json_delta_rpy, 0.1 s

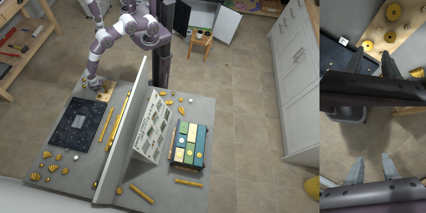R 306 -234 150, 1 0 -100, 96 27 1, 43. L 527 212 77, -1 0 -100, -96 27 1, 44. Base. Camera 517 1108 1255, -26 -42 -87, -88 48 3

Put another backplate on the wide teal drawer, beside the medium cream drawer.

{"left": {"position": {"x": 0.7, "y": -1.1, "z": -3.1}}}
